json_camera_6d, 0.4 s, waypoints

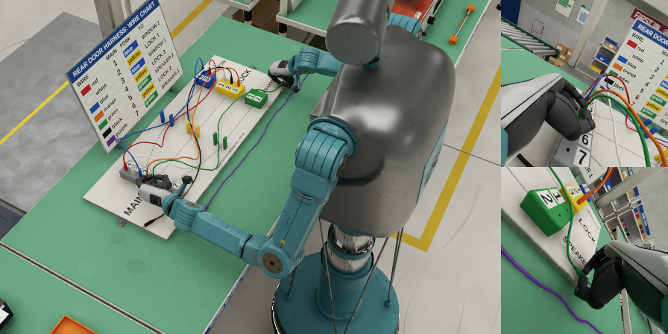R 108 -285 2106, 12 42 90, -83 -46 32, 0, tips 17 36 106, 19 55 108, 7 45 63. L -279 26 1775, -6 -50 86, 100 -5 4, 0, tips 18 -36 107, 18 -56 109, 7 -43 74. Base. Camera 1443, -1 -64 -77
{"right": {"position": [0.108, -0.285, 2.106], "rotation": [-0.547, 0.784, -0.293, -0.829, -0.458, 0.321], "gripper": 0.000, "thumb": [0.017, 0.036, 0.106], "index": [0.019, 0.055, 0.108], "middle": [0.007, 0.045, 0.063]}, "left": {"position": [-0.279, 0.026, 1.775], "rotation": [-0.020, -0.864, -0.503, 0.998, -0.048, 0.042], "gripper": 0.000, "thumb": [0.018, -0.036, 0.107], "index": [0.018, -0.056, 0.109], "middle": [0.007, -0.043, 0.074]}, "base": [0.000, 0.000, 0.000]}

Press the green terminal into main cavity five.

{"right": {"position": [0.108, -0.285, 2.106], "rotation": [-0.547, 0.784, -0.293, -0.829, -0.458, 0.321], "gripper": 0.000, "thumb": [0.017, 0.041, 0.104], "index": [0.020, 0.050, 0.105], "middle": [0.007, 0.044, 0.063]}, "left": {"position": [-0.278, 0.030, 1.781], "rotation": [-0.019, -0.864, -0.503, 0.998, -0.047, 0.043], "gripper": 0.000, "thumb": [0.019, -0.046, 0.100], "index": [0.021, -0.046, 0.101], "middle": [0.007, -0.043, 0.072]}, "base": [0.000, 0.000, 0.000]}
